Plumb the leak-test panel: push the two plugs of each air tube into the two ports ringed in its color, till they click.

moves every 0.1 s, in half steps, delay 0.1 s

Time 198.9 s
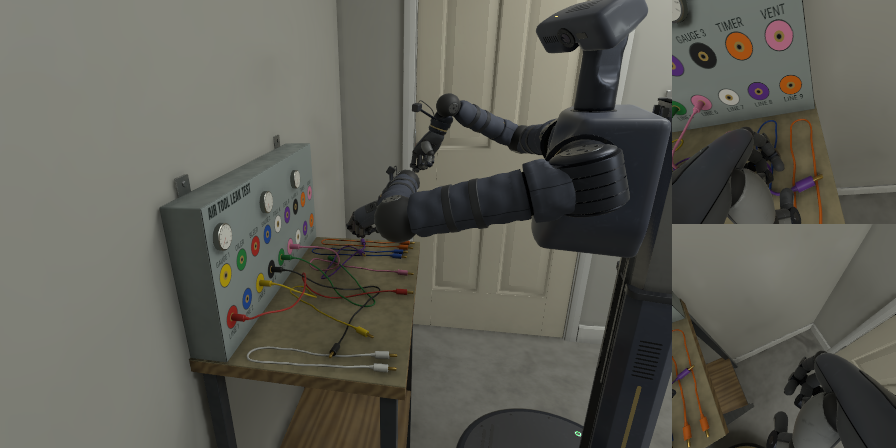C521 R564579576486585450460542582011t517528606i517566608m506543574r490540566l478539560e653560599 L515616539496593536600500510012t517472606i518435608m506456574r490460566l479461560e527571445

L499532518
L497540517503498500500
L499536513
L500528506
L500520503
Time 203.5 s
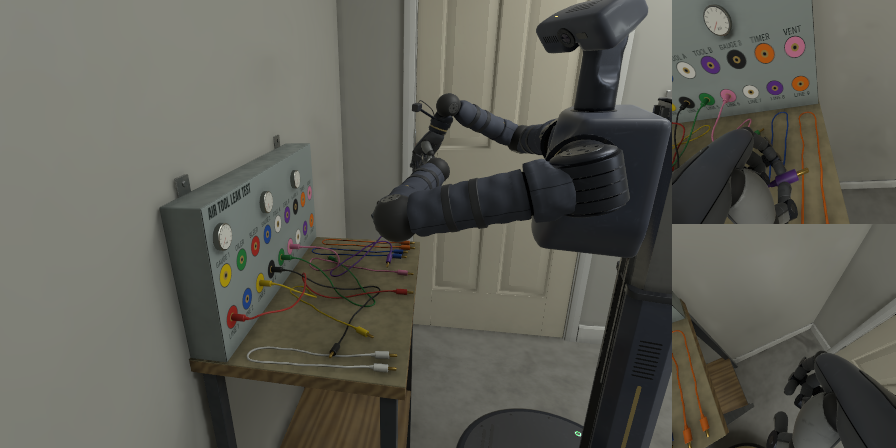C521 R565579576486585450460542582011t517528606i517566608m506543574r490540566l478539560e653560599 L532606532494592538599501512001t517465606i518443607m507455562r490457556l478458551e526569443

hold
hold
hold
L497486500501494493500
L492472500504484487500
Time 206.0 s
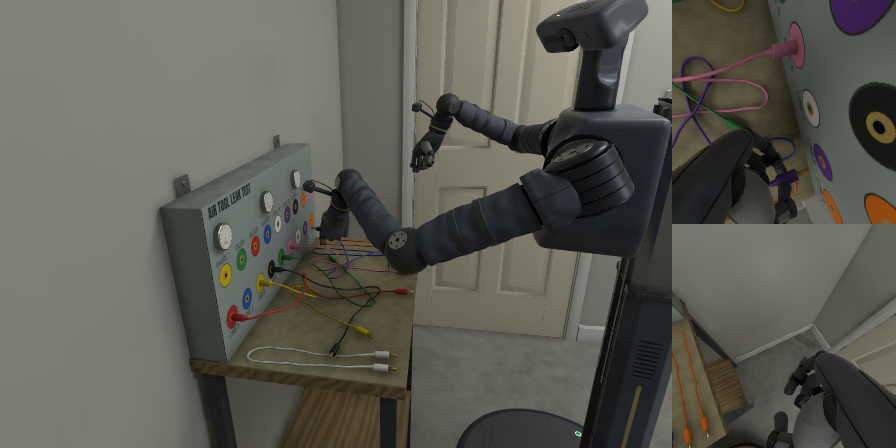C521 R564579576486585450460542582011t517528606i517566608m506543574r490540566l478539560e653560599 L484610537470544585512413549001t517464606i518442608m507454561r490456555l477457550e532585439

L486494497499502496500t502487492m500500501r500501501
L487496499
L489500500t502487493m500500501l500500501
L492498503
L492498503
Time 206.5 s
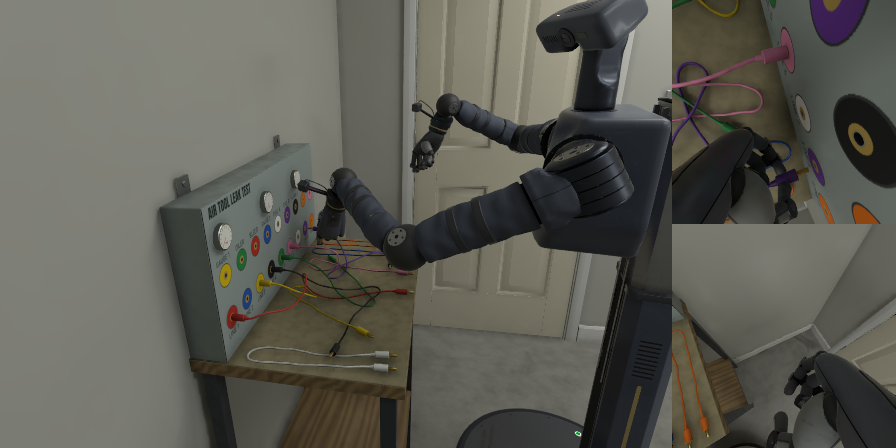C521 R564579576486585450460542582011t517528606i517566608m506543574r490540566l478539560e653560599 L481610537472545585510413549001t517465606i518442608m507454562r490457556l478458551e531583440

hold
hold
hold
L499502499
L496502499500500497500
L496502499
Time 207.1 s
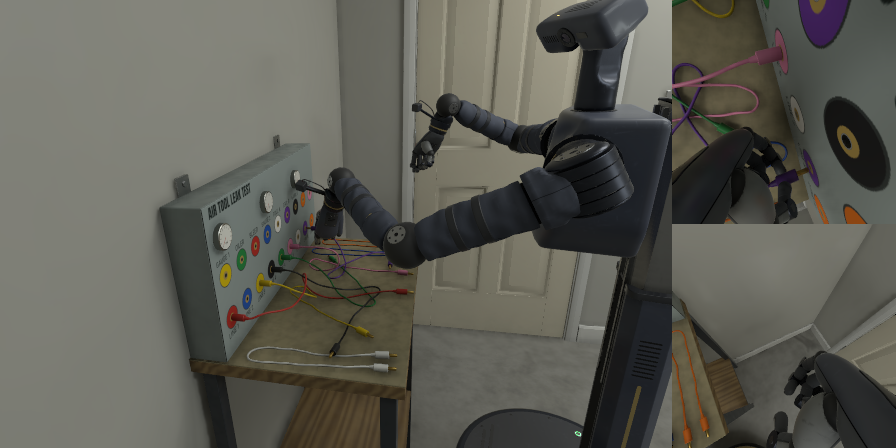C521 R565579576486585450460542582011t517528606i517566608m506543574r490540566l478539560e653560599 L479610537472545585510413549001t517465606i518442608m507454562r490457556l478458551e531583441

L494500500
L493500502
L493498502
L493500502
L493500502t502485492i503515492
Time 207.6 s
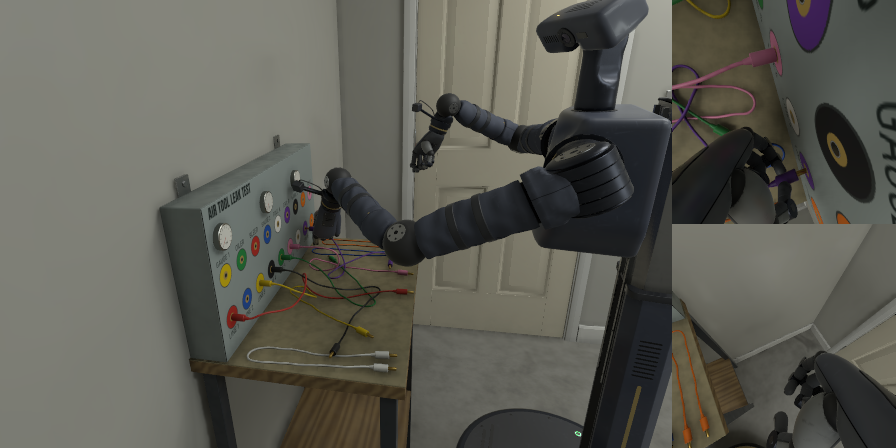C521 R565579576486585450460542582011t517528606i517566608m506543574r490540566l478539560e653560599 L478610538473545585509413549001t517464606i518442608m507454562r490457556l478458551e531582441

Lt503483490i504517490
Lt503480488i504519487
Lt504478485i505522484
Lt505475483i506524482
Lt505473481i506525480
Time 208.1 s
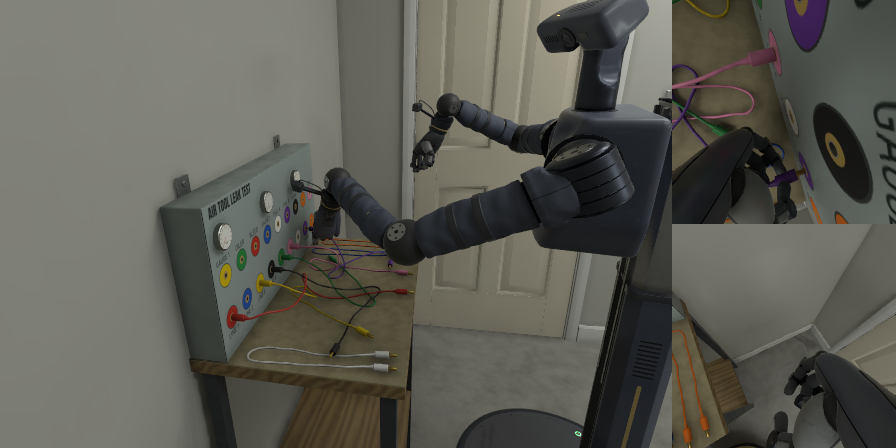C521 R565579576486585450460542582011t517528606i517566608m506543574r490540566l478539560e653560599 L478610538473545585509413549001t517464606i518443608m507454562r490457556l478458551e531582442

L493498499
L493498496500496503500
L490496493500492503500
L487494496499482501500
L487492499500472500500e519512529
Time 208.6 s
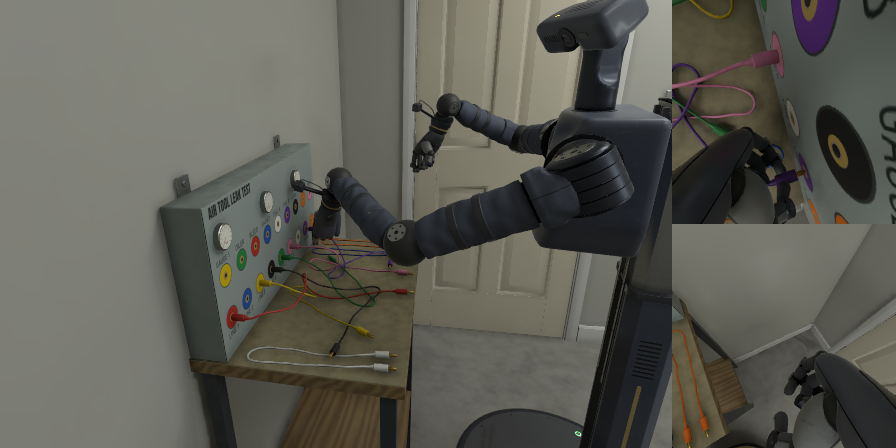C521 R565579576486585450460542582011t517528606i517566608m506543574r490540566l478539560e653560599 L477610537467545583507414550000t515463606i518442608m507454562r490457556l478458551e531582442

L483490500499470501500t506473480i506527479e537526550
L482492502497474500500e542522557
L479494502
L475494503500494500500i507528478
L472494503500500500500e489476506
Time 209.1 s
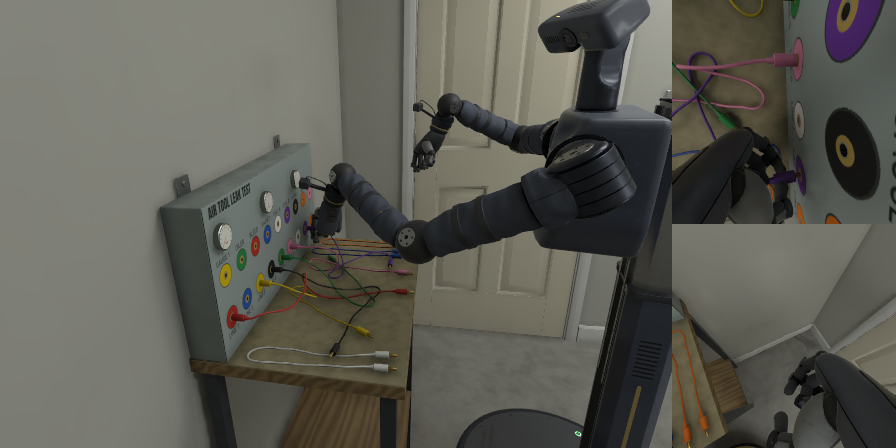C521 R565579576486585450460542582011t517528606i517566608m506543574r490540566l478539560e653560599 L476609538454547575497414552000t513462605i518440609m507454562r490457556l478458551e538586452

L469494503500502500500e487474502
L469496503e486474500
L475498503501500501500e487480499
L477498503e490482499
L480496503e492484500
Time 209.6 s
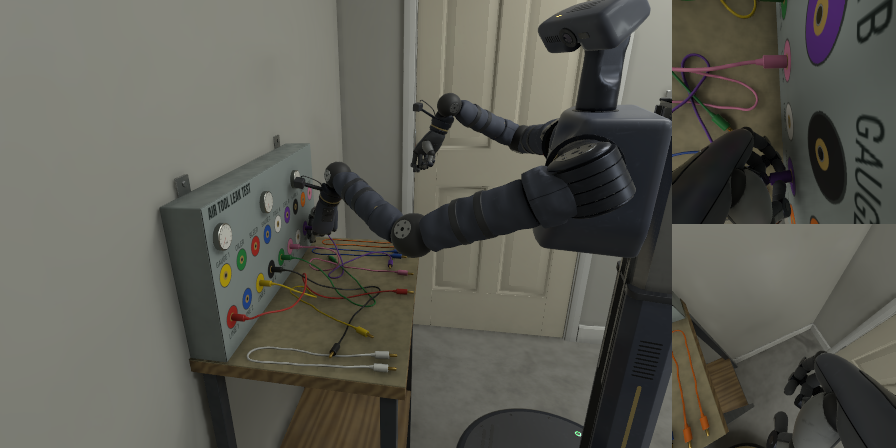C521 R565579576486585450460542582011t517528606i517566608m506543574r490540566l478539560e653560599 L473608538455547576497414552000t512461604i518439609m507454562r490457556l478458551e535582451

Le493486502
hold
hold
hold
L487498502t509479485i507528480m500501502r500500501l501501501
L493498499500500500500t507490495i504517490m500501505r500502503l501502503
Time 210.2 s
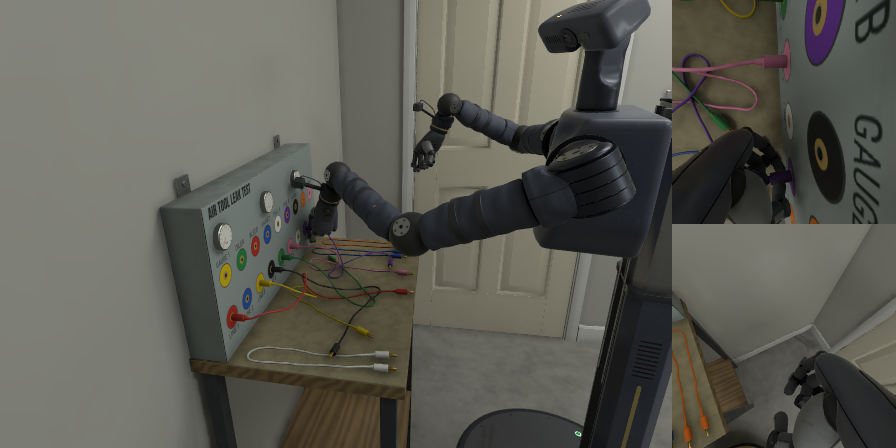C521 R565579576486585450460542582011t517528606i517566608m506543574r490540566l478539560e653560599 L473608538455547576497414552000t512461604i518439609m507455562r490457556l478458551e535582451

L499500499t505504501i500501497m500503508r500503506l501502506e506506506
L503498497t504510502i499495499m500501507r500502508l501502507e507510504
L507492490499510499500t504511502i499494499m500500506r500501508
L512488481496524499500t502509501i499494500m500499505r500500506
L521486470492540500500t501503500i500498500l500500501
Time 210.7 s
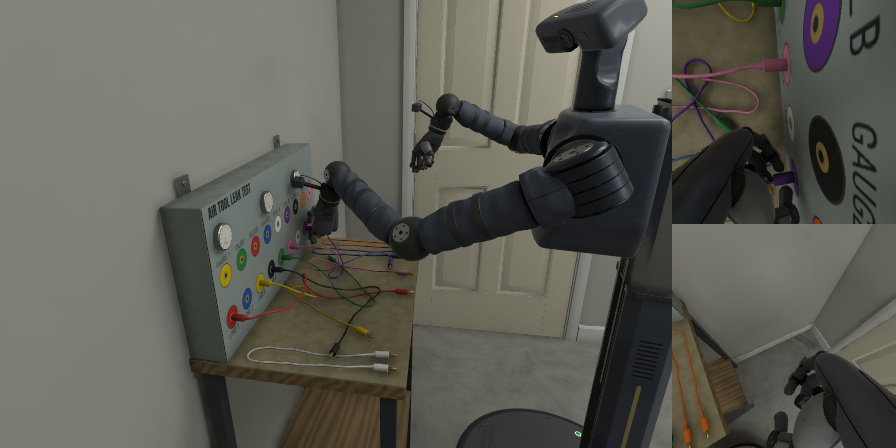C521 R564579576486585450460542582011t517528606i517566608m506543574r490540566l478539560e653560599 L475607536462549579501415553012t517472607i517434607m507456573r490460566l479461559e535584448

L529486464489556500500r500500501
L531486466486564500500i500501500r500500499
L529488473486568503500i500501500
L529490478487568504500
L528494483487568504500
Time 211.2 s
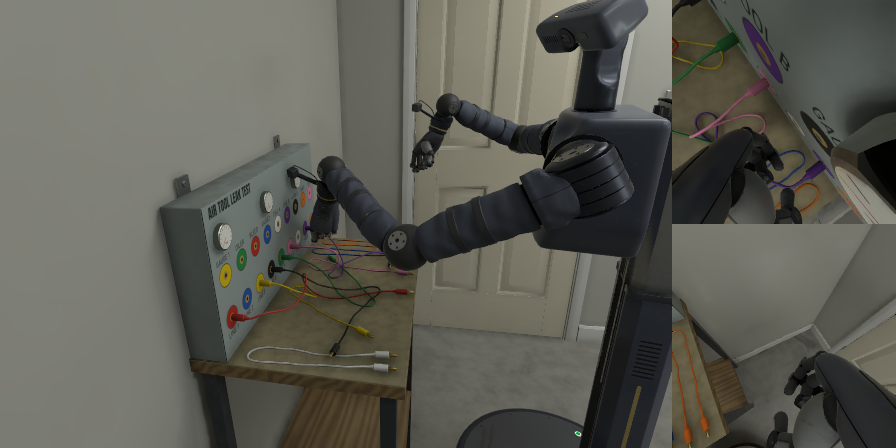C521 R564579576486585450460542582011t517528606i517566608m506543574r490540566l478539560e653560599 L485604528509559581534422553012t518472606i517434608m507456574r490460566l479461559e530583439

L528494486487568507500e484476487
L527496487489568509500e484474490
L525498488490568510500
L525498491492568511500
L525498494493568513500
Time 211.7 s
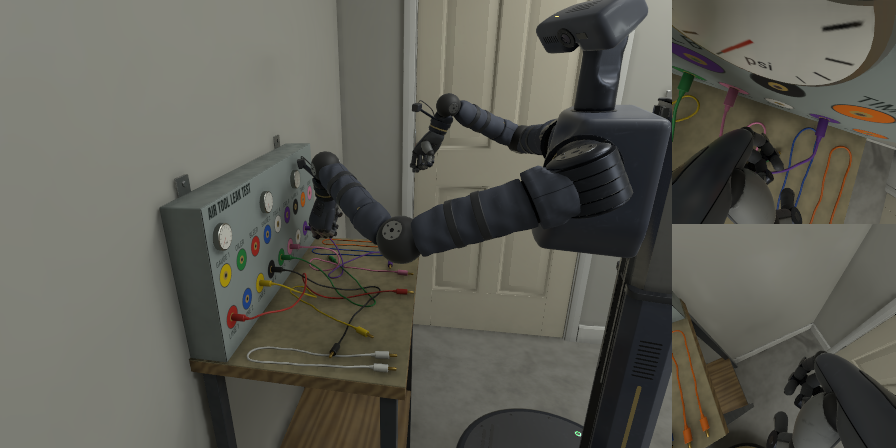C521 R564579576486585450460542582011t517528606i517566608m506543574r490540566l478539560e653560599 L494604524549568554567431527012t518472606i517434607m507456574r490460566l479461559e527577437

L525498494496568513500
L527498493496568513500
L527498493497568514500
L525500494500568514500
L525500494500568514500
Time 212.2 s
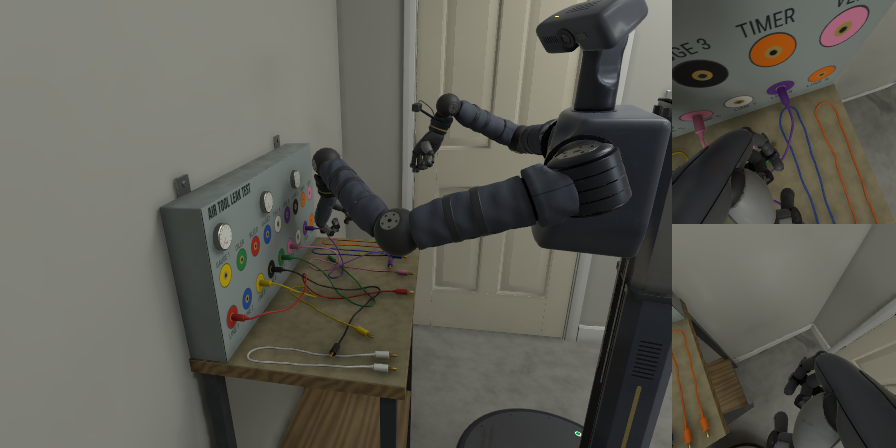C521 R564579576486585450460542582011t517528606i517566608m506543574r490540566l478539560e653560599 L501604520562577515578441480012t518472606i517434607m507456574r490460566l479461559e526574438

L525500494503568514500
L527498495504568513500
L528500494506568514500
L528500494507568513500e497496494
L527500493510568510500e497498492
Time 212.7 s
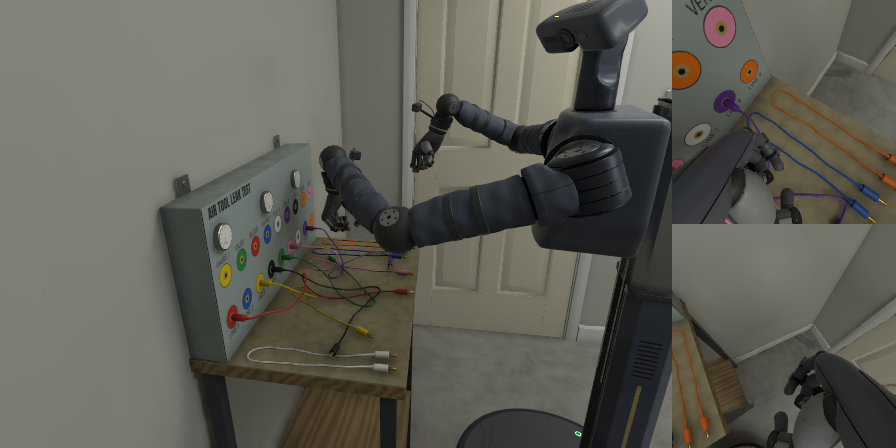C521 R564579576486585450460542582011t517528606i517566608m506543574r490540566l478539560e653560599 L508604517550585481556452433012t518472606i517434607m507456574r490460566l479461559e526573438

L527498493510568510500e498500493
L527502493511568508500
L527500493513566507500
L527500493514566505500
L528500494513568504500
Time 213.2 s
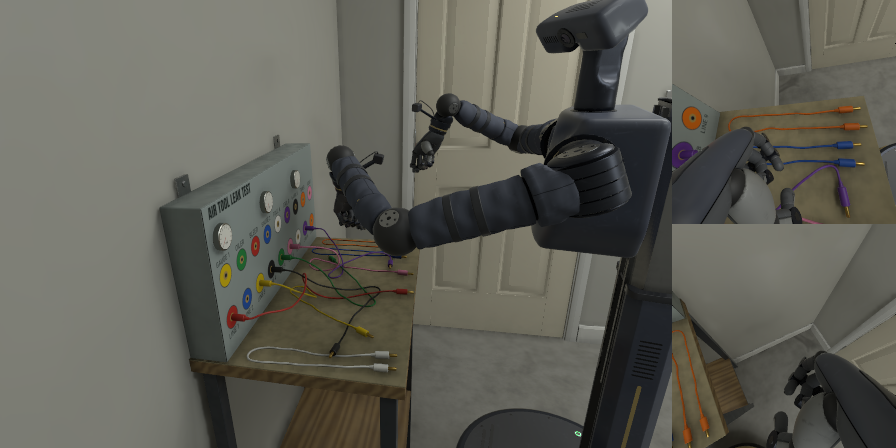C521 R564579576486585450460542582011t517528606i517566608m506543574r490540566l478539560e653560599 L515604515525591467506464407012t518472606i517434607m507456574r490460566l479461559e526574436

L528500494513568501500
L528500494514568500500e497492500
L528502494516568498500e493484496
L527502493514566497500
L527504493514566494500e500492508
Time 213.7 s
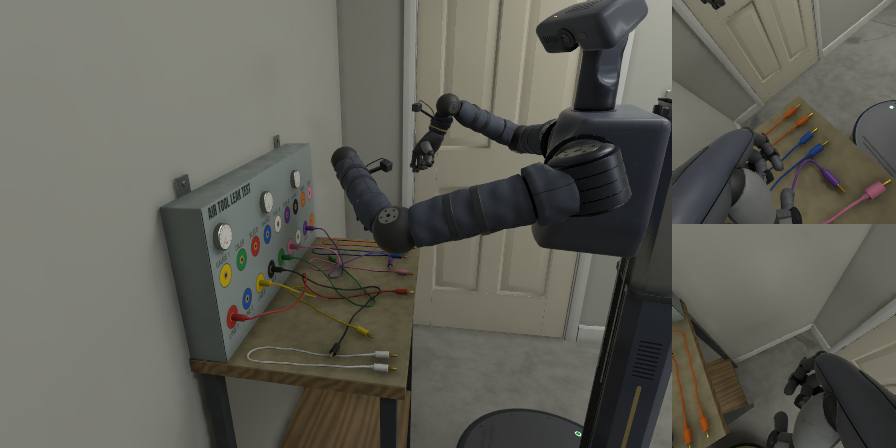C521 R564579576486585450460542582011t517528606i517566608m506543574r490540566l478539560e653560599 L522605513504595470448476418012t518472606i517434607m507456574r490460566l479461559e525573437

L527506493513568493500e497484511
L524508493511568491500e496476513
L525512494511568489500e499476518
L523516494511568489500e502478524
L523520494508566489500e505478530
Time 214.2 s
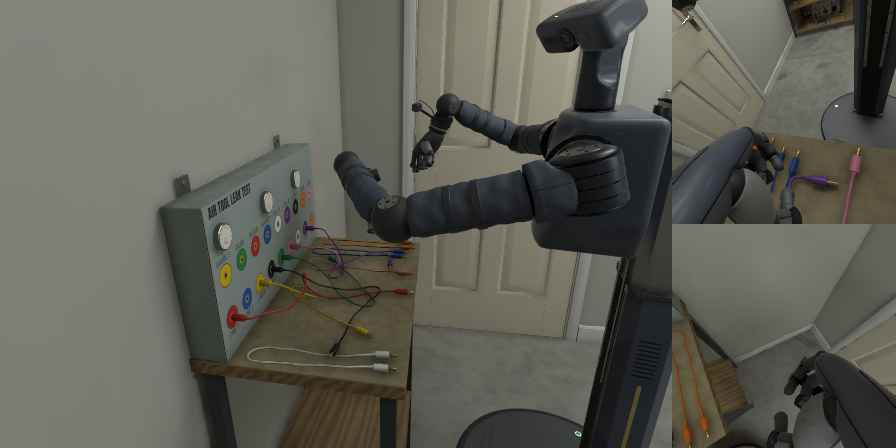C521 R564579576486585450460542582011t517528606i517566608m506543574r490540566l478539560e653560599 L528608512496598481407490465012t518472606i517434607m507456574r490460566l479461559e525568441

L518526496506564489500e508476535
L517532497504560487500e512482542
L510532498503548489500
L504526499501532493500
L501516499500516497500e507498513
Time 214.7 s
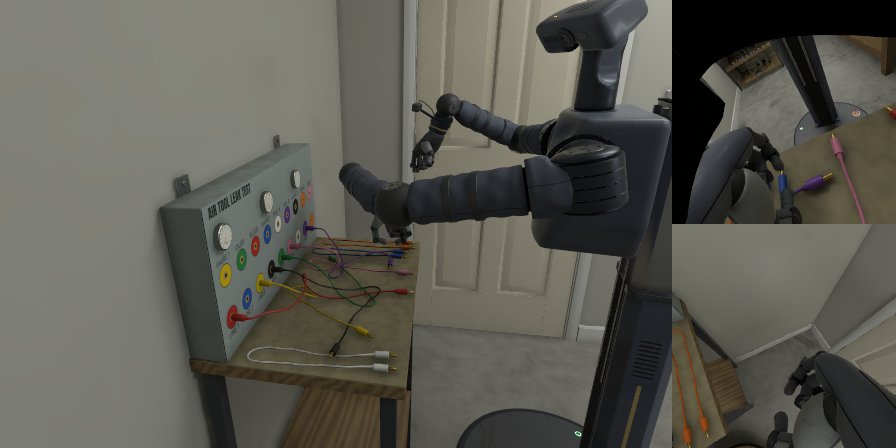C521 R565579576486585450460542582011t517528606i517566608m506543574r490540566l478539560e653560599 L532616512498599486401500513012t518472606i517434607m507456574r490460566l479461559e528565450

L501506499501506499500
hold
hold
L498508493
L497520486501498501500
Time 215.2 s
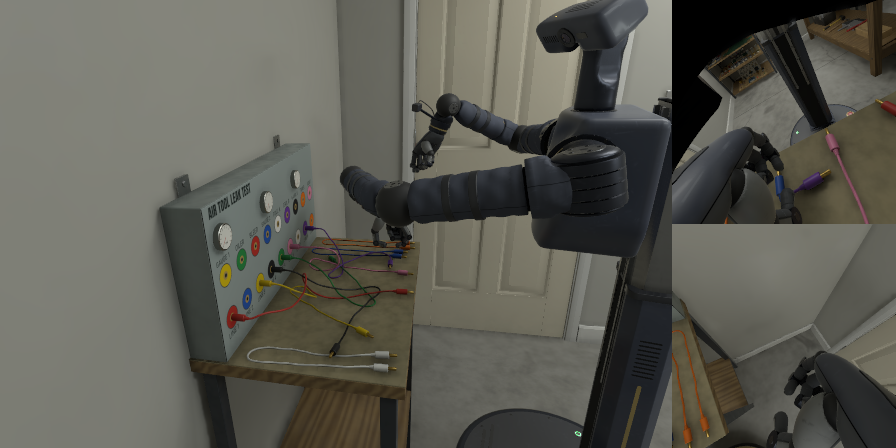C521 R565579576486585450460542582011t517528606i517566608m506543574r490540566l478539560e653560599 L532617511499599487401501515012t518472606i517434607m507456574r490460566l479461559e528565450

L496532482
L496538482501500501500
L497536489503500500500
L500528494
L500522497
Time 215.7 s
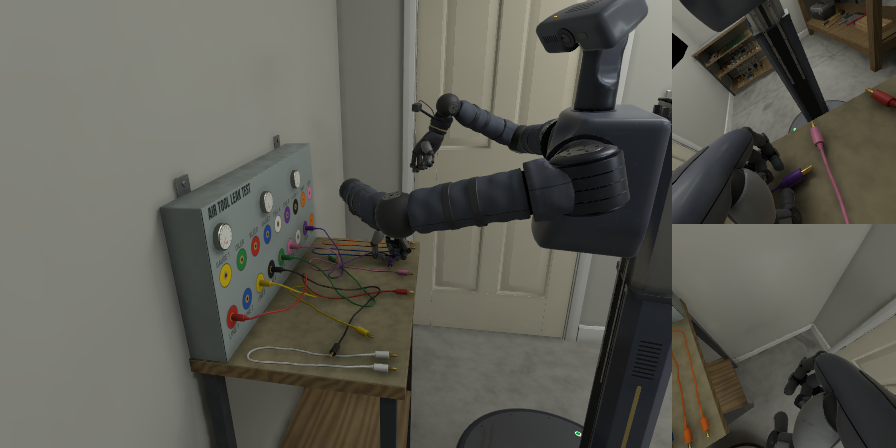C521 R564579576486585450460542582011t517528606i517566608m506543574r490540566l478539560e653560599 L531626508498599488401500515012t518472606i517434607m507456574r490460566l479461559e528570446

L500514497
L501508499
Lt500499500
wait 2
Lt500495501i501504501
hold
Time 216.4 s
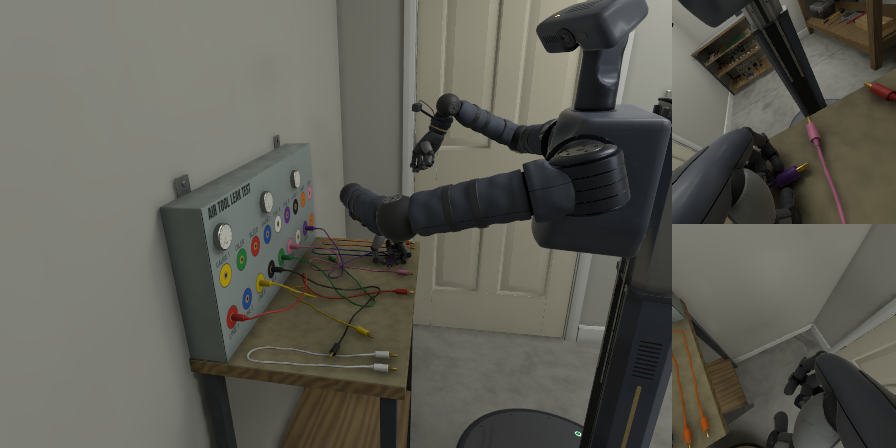C521 R565579576486585450460542582011t517528606i517566608m506543574r490540566l478539560e653560599 L531628507498599489401500515011t518471606i518435607m507456574r490460566l479461559e528571446

Li500505500
L499504499t500498500i500505500
Li500505500
Lt500498500i501505500
Lt500498498i501504498
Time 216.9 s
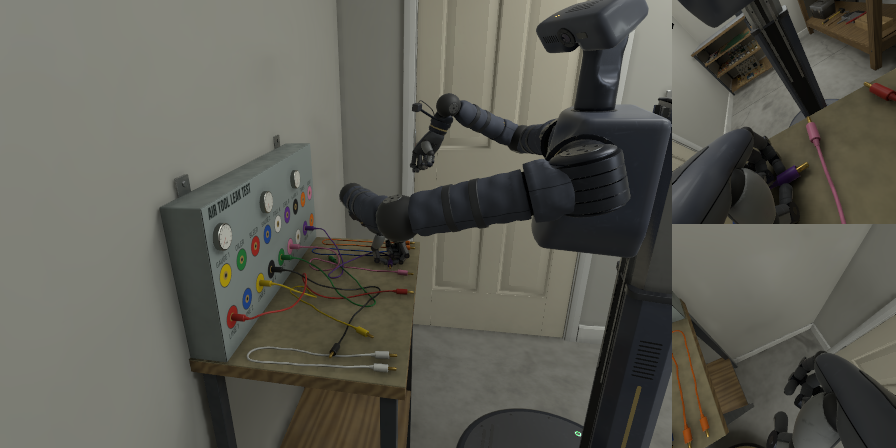C521 R565579576486585450460542582011t517528606i517566608m506543574r490540566l478539560e653560599 L531628507498599489401500515004t518467606i518442608m507456574r490460566l479461559e528571446

Lt501487493i502512493m500500497r500500497l500500498
Lt502479487i504519486l501500497
Lt503477486i505520486m500500497r500500497
L500492500499494501500t504476486i505521486m500500497r500500497l501499497
L497476500499482501500m500500497r500500497
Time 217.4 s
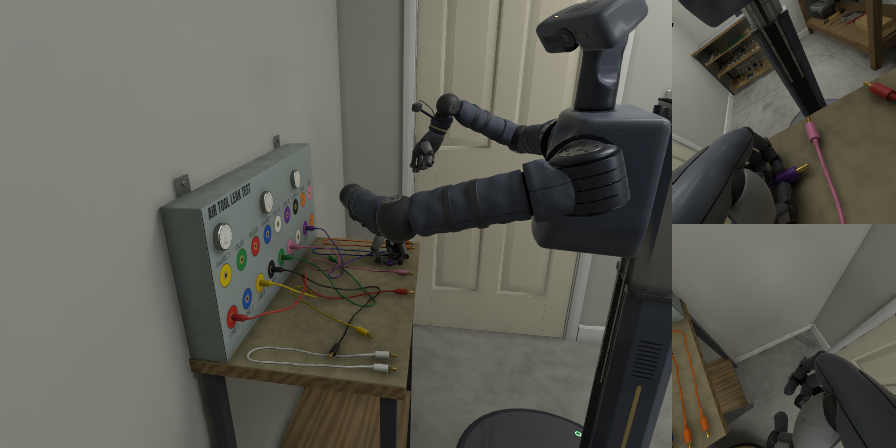C521 R565579576486585450460542582011t517528606i517566608m506543574r490540566l478539560e653560599 L531628507498599488401500513000t518465605i519443606m507456571r490460563l479461556e528571446

L494462500497466503500m500500497r500500497l500500498
L489452497496448504500t503477485i505522485m500500497r500500497l500500498e478480456
L484452496494438503500e477478447
L480458495496432501500i505522484m500500497r500499497l500499498e478484442
L477468495494430500500e482490441
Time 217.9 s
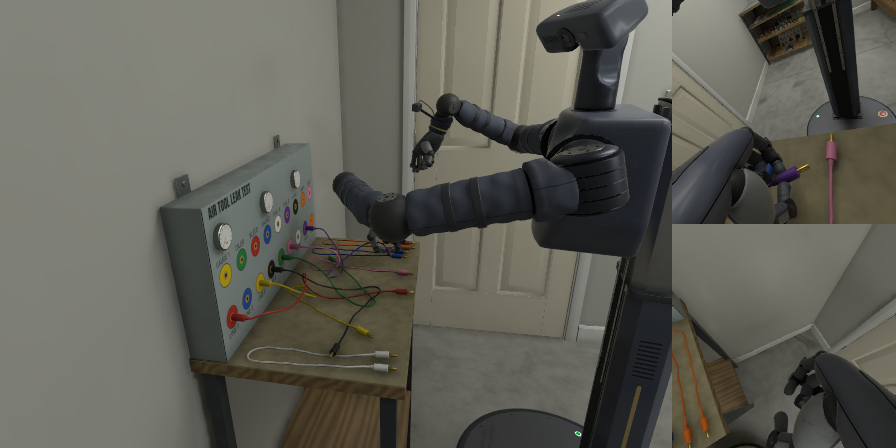C521 R565579576486585450460542582011t517528606i517566608m506543574r490540566l478539560e653560599 L528616507502599484406496465000t517464605i519443607m507456566r490460559l479460553e523566434

L474472495493430499500t504477485m500500497
L474476495493430499500m500499498r499499499l500499499
L476480493493430499500
L476482493493430499500
L473484493494430497500m500500499r500499499e495484442
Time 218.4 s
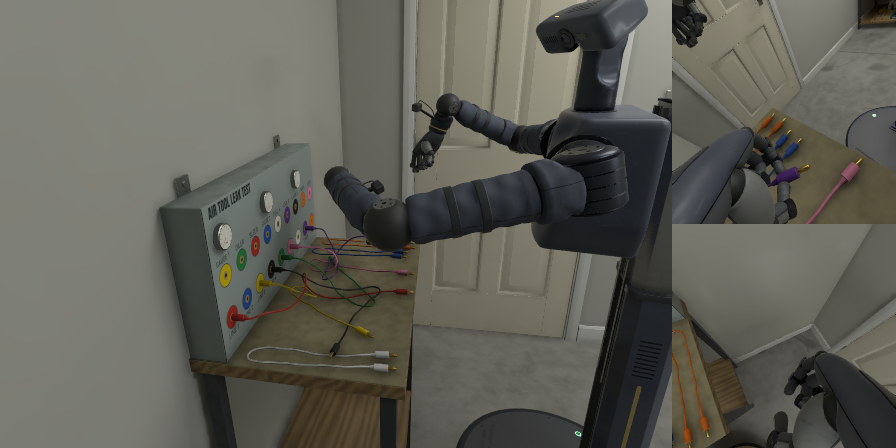C521 R564579576486585450460542582011t517528606i517566608m506543574r490540566l478539560e653560599 L522610505514597482448492415000t517464605i519443607m507455563r490459557l478459551e520564419

L473484493496430496500
L474486492494430494500
L474486492494428494500
L473484493496428493500
L474486495497430494500e501478462
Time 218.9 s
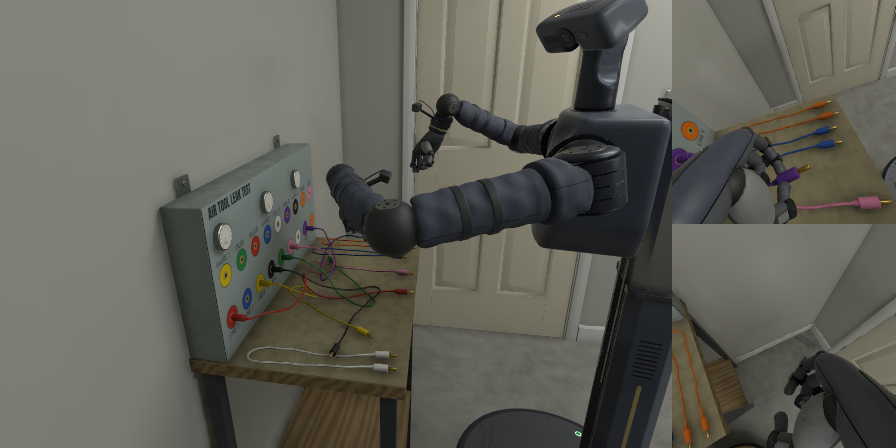C521 R564579576486585450460542582011t517528606i517566608m506543574r490540566l478539560e653560599 L515606504528596493512489401000t517464605i519443607m507455563r490458556l478459551e519560406

L476486493498430493500e501474465
R500500500 L476484493498430493500
L476486493498430493500
L476486493501430493500
L476486493503428491500
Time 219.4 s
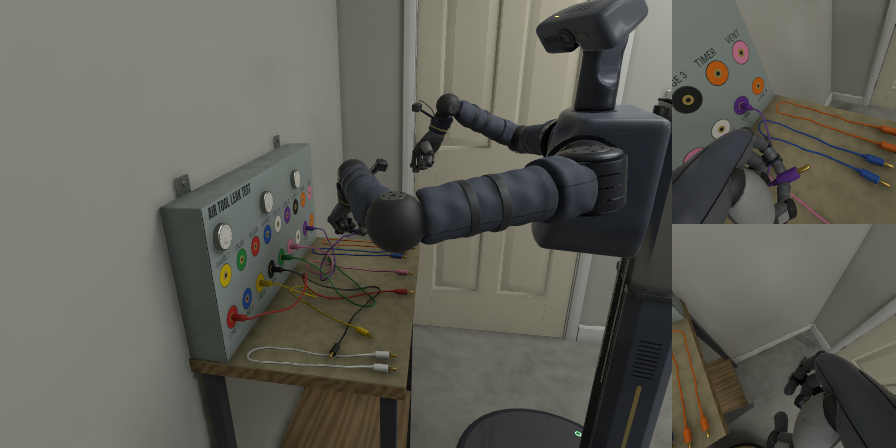C521 R564579576486585450460542582011t517528606i517566608m506543574r490540566l478539560e653560599 L508602502532594512569486429000t517464605i519443607m507455563r490458556l478459551e520555398

L474486495503428491500
L474486495501430493500e497488509
L477484495503430494500e496488516
L477486495506430494500e496490518
L476486493506428494500
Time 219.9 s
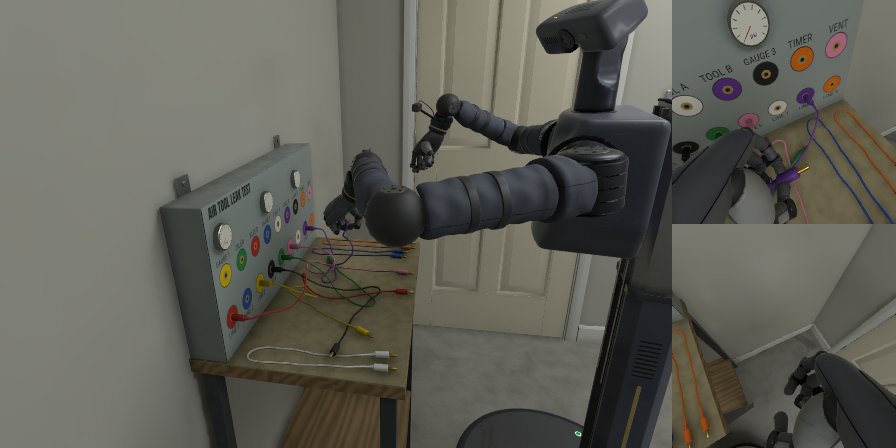C521 R564579576486585450460542582011t517528606i517566608m506543574r490540566l478539560e653561599 L501598502522591535597482486000t517464605i519443607m507455563r490458556l478459551e519552400

L474486495506428494500
L476486496506430497500
L475488497507430498500
L472488498507430498500e496498547
L470488499507430498500e498496554
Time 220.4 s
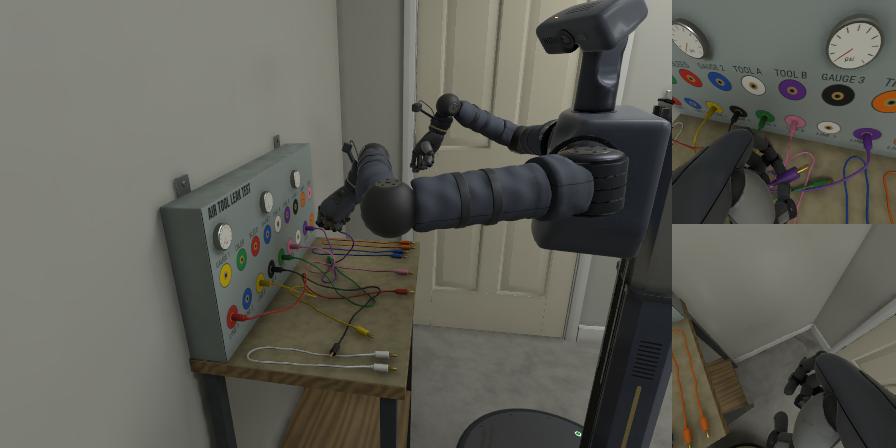C521 R564579576486585450460542582011t517528606i517566608m506543574r490540566l478539560e653561599 L493594501496588547585478548000t517464605i519443607m507455563r490458556l478459551e518552410

L467488499506428500500e499496558
L463490500506428500500e502500564
L459490505506432503500e505500564
L455492506506436503500e506494565
L459496505503448503500e508498561
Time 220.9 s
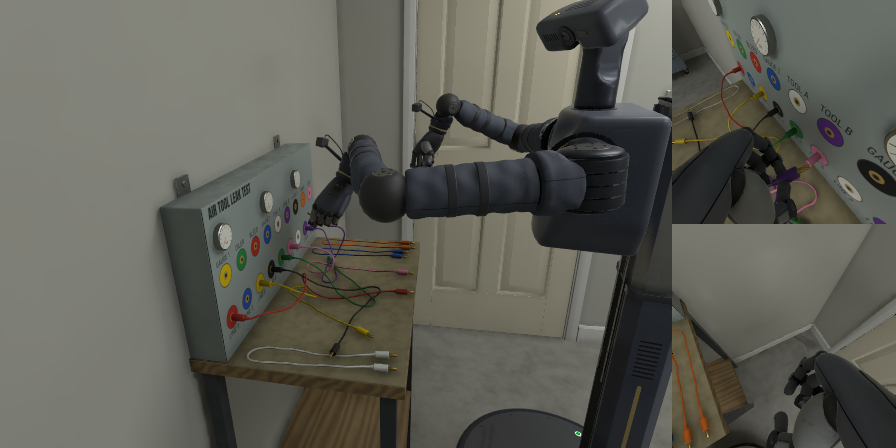C521 R565580576486585450460542582011t517528606i517566608m506543574r490540566l478539560e653560599 L481591501466585540538474589000t517464605i519443607m507455563r490458556l478459551e519551427

L466496506503464503500t505477485r500499499e508498547
L479496505503478503500
hold
hold
L500500500
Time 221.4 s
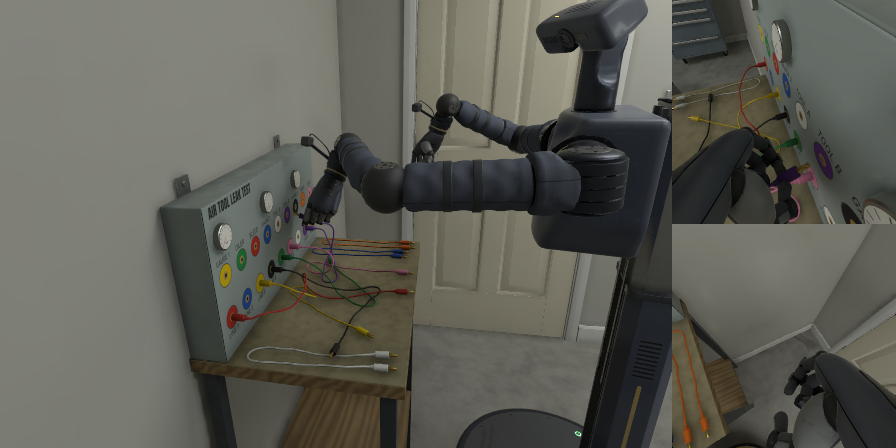C521 R564579576486585450460542582011t517528606i517566608m506543574r490540566l478539560e653560599 L476590502458584533522473594000t518464605i519443607m507455563r490457556l478459551e520551434

hold
L496504501499500499500t505475483i506524481
L490506502497496494500
L487506502497496492500
L489502503499498496500
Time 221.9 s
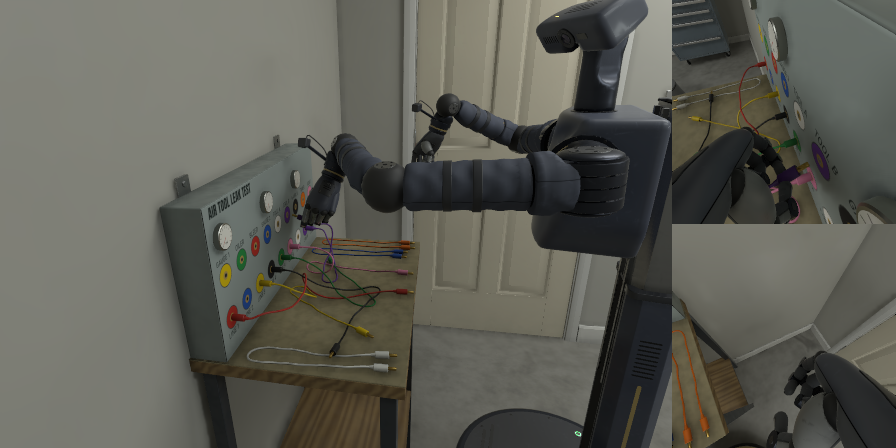C521 R564579576486585450460542582011t517528606i517566608m506543574r490540566l478539560e653560599 L474592502460586531519474595000t519464605i519443607m507455563r490457556l478459551e521551436

L490500504
L490500502
hold
hold
hold
L497498500501506501500
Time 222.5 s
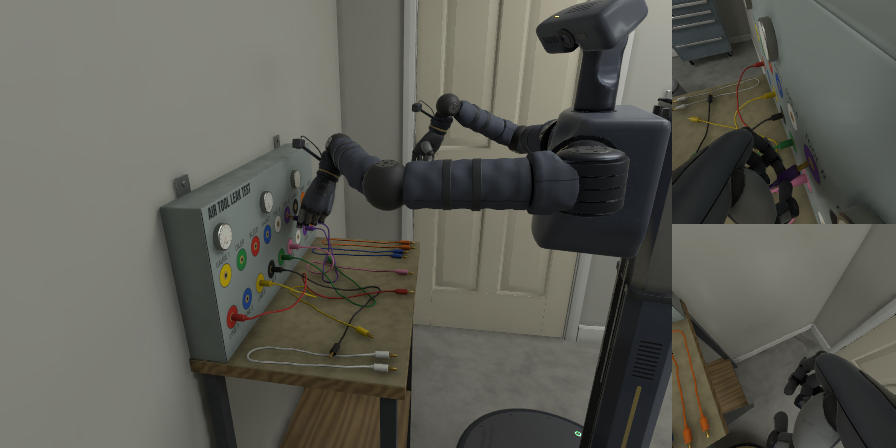C521 R564579576486585450460542582011t517528606i517566608m506543574r490540566l478539560e653560599 L472592502460586531519474595000t519464605i519443607m507455563r490457556l478459551e521551437

L497498500501512504500
L496500499
L496500499
L493500502500502500500
L493500504
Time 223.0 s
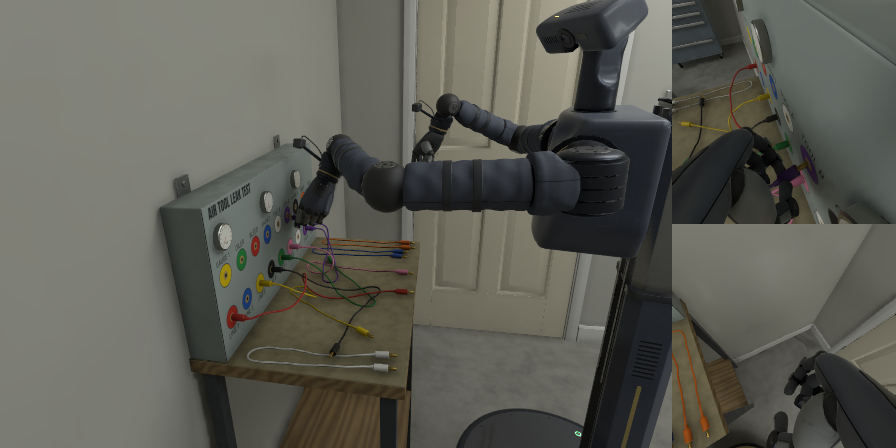C521 R564579576486585450460542582011t517528606i517566608m506543574r490540566l478539560e653560599 L471592503460585534524474593000t519464605i519443607m507455563r490457556l478459551e520551436

L493500502
L492498500
L493492499501498501500
L491486497
L491482497501498504500
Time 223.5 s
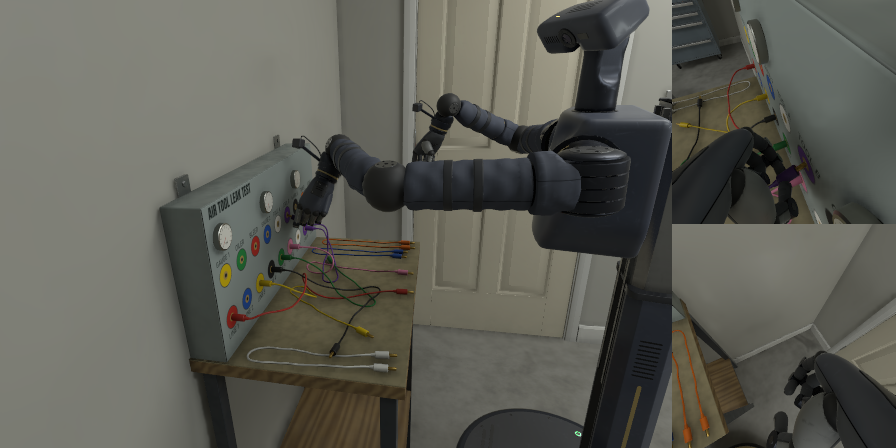C521 R565579576486585450460542582011t517528606i517566608m506543574r490540566l478539560e653561599 L470591503460585534525474593000t518464605i519443607m507455563r490457556l478459551e521551436

L491482497503498506500
L489486500503490511500
L487488504504480518500
L490494507503478520500
L487494507503480520500t503473481i506526481
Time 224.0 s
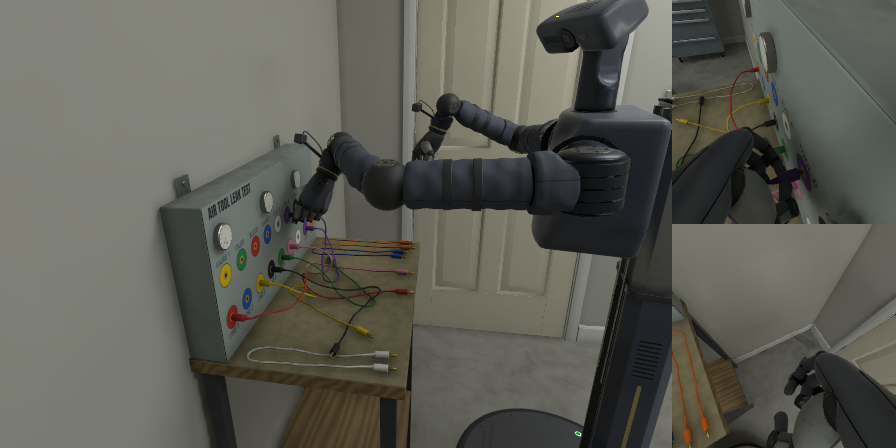C521 R564579576486585450460542582011t517528606i517566608m506543574r490540566l478539560e653560599 L468588503449580532518474595000t519464605i519443607m507455563r490457556l478459551e521551438

L485494510502488510500
L482494510501496501500
L482494510500500497500i507527479
L483494512500502497500
L486494509
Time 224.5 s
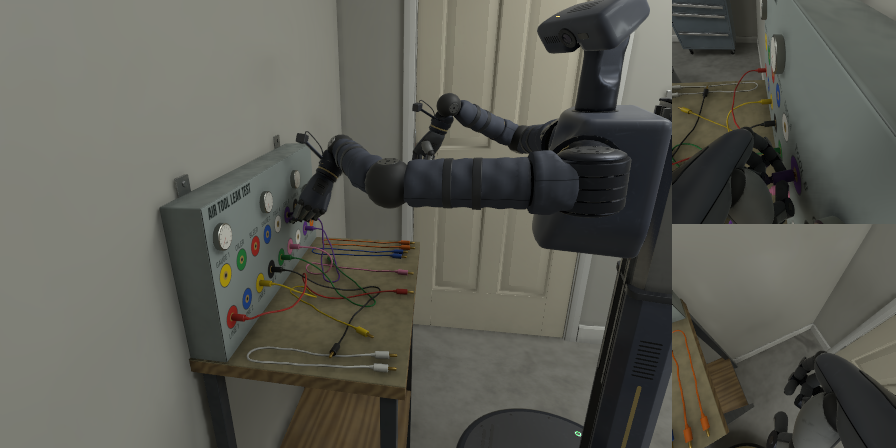C521 R565579576486585450460542582011t517528606i517566608m506543574r490540566l478539560e653560599 L466588504443578528512475596000t515462604i518441609m507455563r490457556l478459551e522550442

L482496507i507529478
L480496509
L480496509
hold
hold
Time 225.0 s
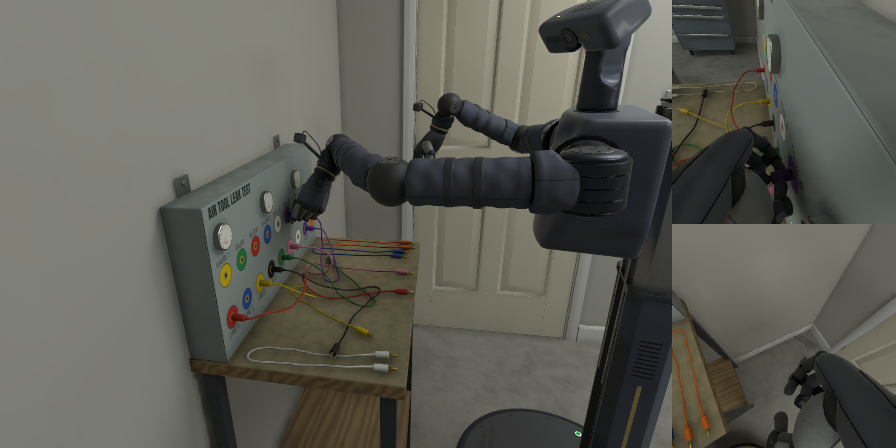C521 R565579576486585450460542582011t517528606i517566608m506543574r490540566l478539560e653560599 L465588504444578528513474596000t514461604i518440609m507455562r490457556l478459551e523550442

L487496504t506479486i506528481m500500501r500500501
L494498503500500500500t505490494i504516490m500500504r500502503l500501501
L499498501t503505501i500501498m499501509r500502506l501502506e499488499
L503498500t503511503i500495499m499501507r500502509l500502505e499492496
L510488498499504499500t503511504i500494499m500501506r500501508e497492489
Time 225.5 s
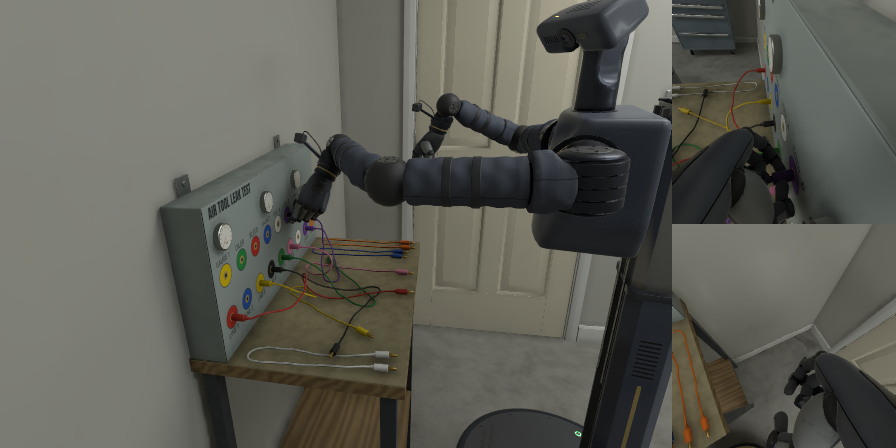C521 R564579576486585450460542582011t517528606i517566608m506543574r490540566l478539560e653560599 L466587504443577528513474596003t517465605i518438608m506456569r490459561l479461556e522549441

L521482493499506499500t501508502i500495499m500500504r500500506l500500502
L548474485496514499500t500502499m500500505r500500504
L576474479494524497500i499500500m500500503r500500501l501500502
L600492480491532497500i500501500r500500499
L612518489487540499500l500500502e492508462
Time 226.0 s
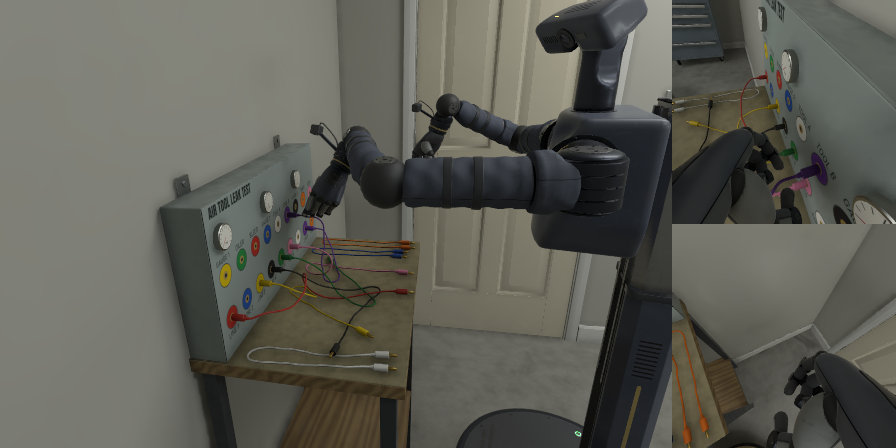C521 R564579576486585450460542582011t517528606i517566608m506543574r490540566l478539560e653560599 L482583500450580534529478593012t518472606i517433608m506457574r490460567l479461558e519549430

L609542503484550499500i500501500e495512470
L592556514482556499500l500500501e498516484
L543568528480562500500e500516492
L493574541480564503500e500514492
L465584541482558504500e500516492
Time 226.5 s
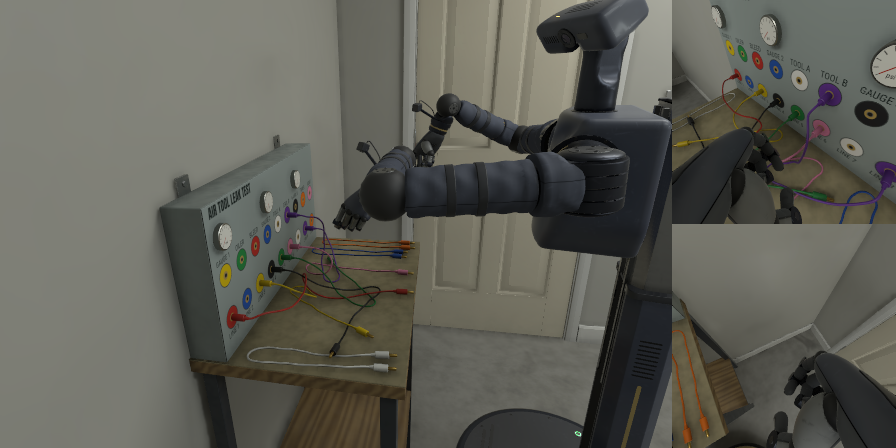C521 R565579576486585450460542582011t517528606i517566608m506543574r490540566l478539560e653560599 L499599506470586542573493568012t518472606i517434608m506457574r490460566l479461560e519553426

L457590536486548506500e501524493
L471576522493532504500
L486554509497518503500
L496528501
hold
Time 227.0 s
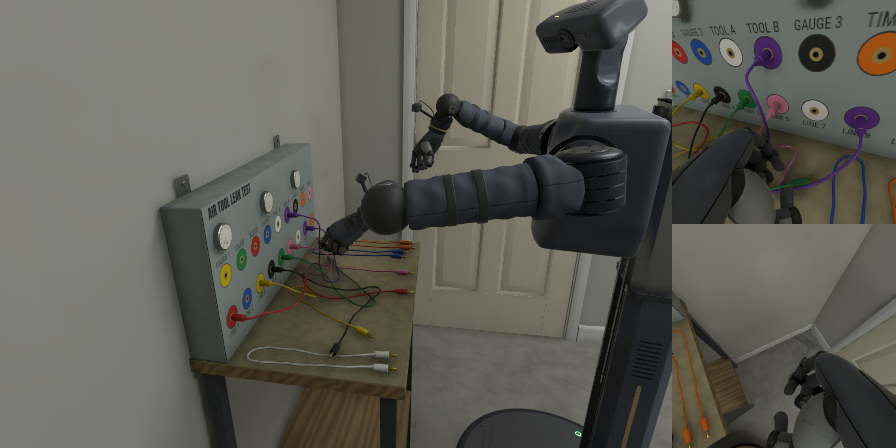C521 R564579576486585450460542582011t517528606i517566608m506543574r490540566l478539560e653560599 L493616511478588542589500546012t518472606i517434608m506457574r490460566l479461560e519559425

L500500500500500500500
hold
Li503507502
Li504509503
Li503509502
Li501510501
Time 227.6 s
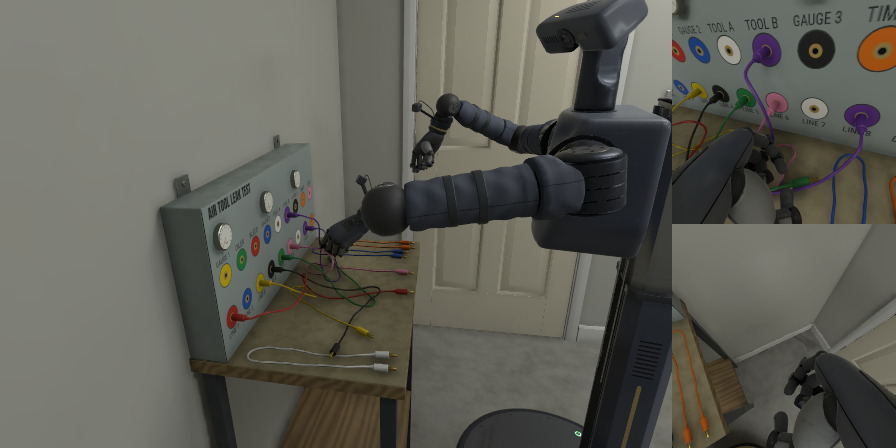C521 R564579576486585450460542582011t517528606i517566608m506543574r490540566l478539560e653560599 L493616511478588542589500546008t518472606i521442610m506457574r490460566l479461560e519559425

Li500506502
Li500503503
Li500498504
Li500497505
Li500496505
Li500496504
Li500495504
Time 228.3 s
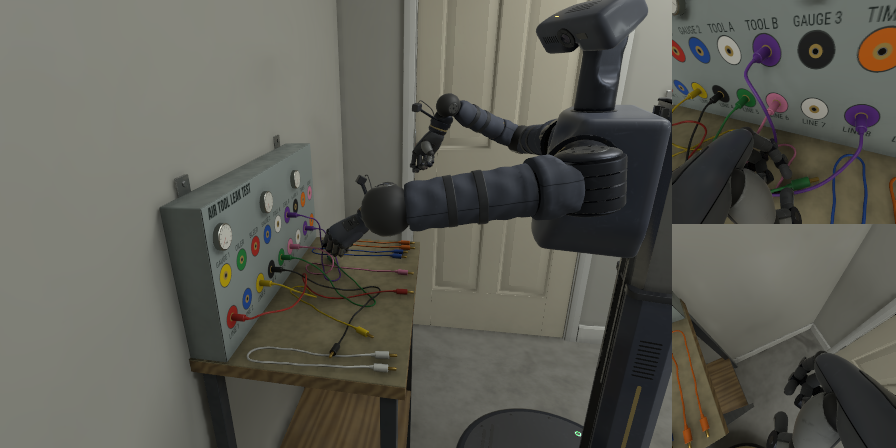C521 R564579576486585450460542582011t517528606i517566608m506543574r490540566l478539560e653560599 L493616511478588542589500546007t518472606i521444618m506457574r490460566l479461560e519559425

Li500495504
Li500495504
Li500495503
L499500501499500499500i500495503
L499494513493500496500
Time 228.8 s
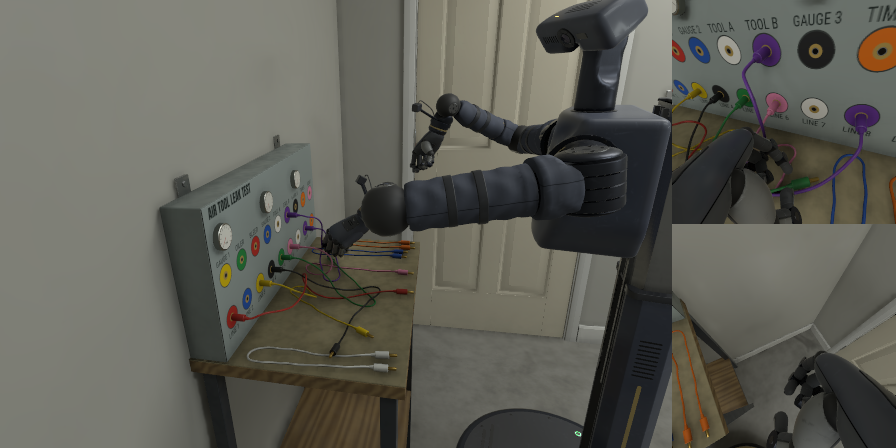C521 R564579576486585450460542582011t517528606i517566608m506543574r490540566l478539560e653560599 L493616511479588542589500546011t518472606i521435624m506457574r490460566l479461560e519559425

L496486527487500493500
L492486543479500490500
L489494551473500488500
L493512544479500488500
L496528530486500492500e519506552
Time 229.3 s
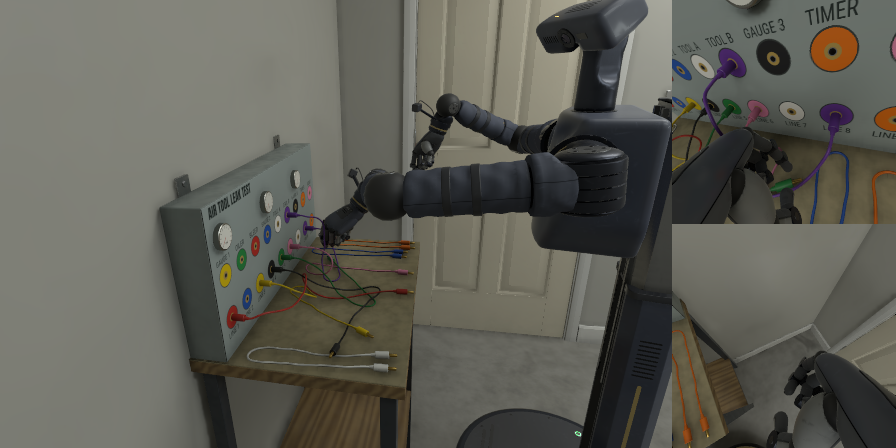C521 R565579576486585450460542582011t517528606i517566608m506543574r490540566l478539560e653560599 L492615521488596525589499546012t518472606i521433626m506457574r490460566l479461560e523556441

L499530513e512506531
L501524504497500500500
L517514503
L534504505
L543498508
